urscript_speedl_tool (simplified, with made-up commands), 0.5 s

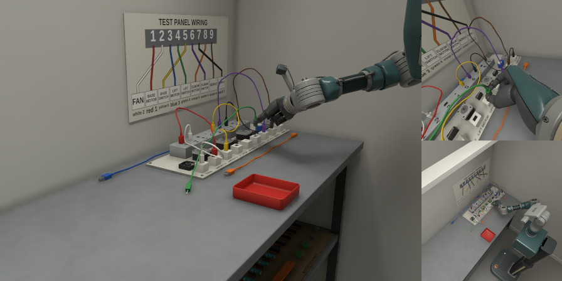R 153 294 1253, -74 63 24, 31 -1 95, 1, tips 15 36 124, 16 58 125, 7 45 63, -10 43 56, -22 42 51. Base. Camera 399, 0 28 96, 100 -1 0

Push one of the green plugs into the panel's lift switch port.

speedl(in_tool([-0.018, 0.001, 0.074, 0.00, 0.00, 0.00]), a=5)
rq_move(254)
set_thumb([0.001, 0.002, 0.001])
set_index([0.000, -0.003, 0.000])
set_middle([0.000, 0.000, 0.000])
set_ring([0.000, 0.000, 0.000])
set_little([-0.001, 0.002, -0.004])
set_base([0.000, 0.000, 0.000])
